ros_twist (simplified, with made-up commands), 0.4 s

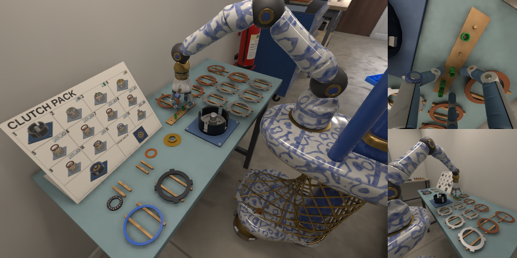R 564 191 30, 0 0 -100, 100 -7 0, 54, tips 0 -25 147, 21 13 147, -49 28 147. Base. Camera 82 780 604, 42 -59 -69, -81 -58 0

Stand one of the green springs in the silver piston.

twist: {linear: {x: 0.000, y: 0.000, z: 0.000}, angular: {x: 0.00, y: 0.00, z: 0.00}}
gripper: {position: 0.039}
thumb: {thumb_x: 0.000, thumb_y: 0.027, thumb_z: 0.000}
index: {index_x: -0.026, index_y: -0.013, index_z: 0.000}
middle: {middle_x: 0.000, middle_y: 0.000, middle_z: 0.000}
cmd_vel: {linear: {x: 0.000, y: 0.000}, angular: {z: 0.000}}
